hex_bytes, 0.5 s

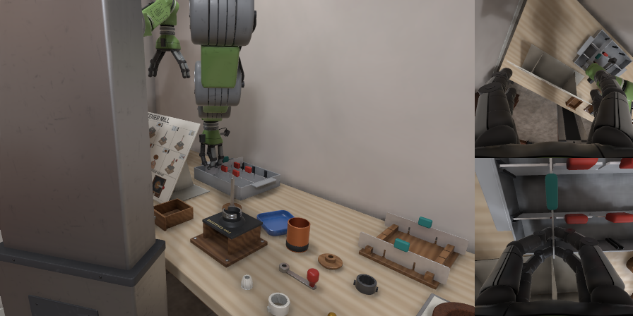R -93 405 1194, 2 100 -1, 68 -2 -73, 0, tips 18 -6 145, 18 5 146, -18 5 146, -18 -6 146. L -275 59 1314, 0 100 0, 97 0 -24, 126, tips 18 74 147, 18 -74 147, -18 -74 147, -18 74 147. Base. Camera 475, 1 30 95, 100 -2 0

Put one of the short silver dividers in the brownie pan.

7FE7FC89F800800800FFF800800800800800800800800800800800800800800800800800800000800800800800800800800800800800800800800800800
